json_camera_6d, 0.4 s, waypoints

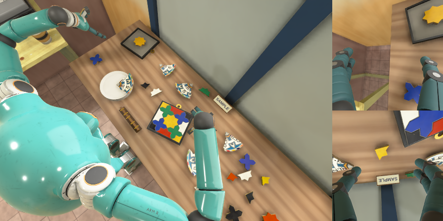R 185 45 739, 25 2 97, -65 -73 18, 105, tips 0 -62 146, 12 60 146, -12 61 147. L -401 -480 858, 24 -33 91, 61 78 13, 126, tips 0 75 145, 12 -74 147, -12 -74 147. Base. Camera 1636, -3 -33 -94
{"right": {"position": [0.185, 0.045, 0.739], "rotation": [-0.713, 0.680, 0.172, -0.654, -0.733, 0.185], "gripper": 0.105, "thumb": [0.000, -0.062, 0.146], "index": [0.012, 0.060, 0.146], "middle": [-0.012, 0.061, 0.147]}, "left": {"position": [-0.401, -0.480, 0.858], "rotation": [0.760, -0.522, -0.388, 0.606, 0.785, 0.131], "gripper": 0.126, "thumb": [0.000, 0.075, 0.145], "index": [0.012, -0.074, 0.147], "middle": [-0.012, -0.074, 0.147]}, "base": [0.000, 0.000, 0.000]}

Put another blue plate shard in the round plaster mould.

{"right": {"position": [0.319, 0.132, 0.744], "rotation": [-0.918, 0.390, -0.066, -0.392, -0.873, 0.292], "gripper": 0.106, "thumb": [0.000, -0.062, 0.146], "index": [0.012, 0.060, 0.146], "middle": [-0.012, 0.061, 0.147]}, "left": {"position": [-0.400, -0.480, 0.858], "rotation": [0.760, -0.522, -0.388, 0.606, 0.785, 0.131], "gripper": 0.126, "thumb": [0.000, 0.075, 0.145], "index": [0.012, -0.074, 0.147], "middle": [-0.012, -0.074, 0.147]}, "base": [0.000, 0.000, 0.000]}
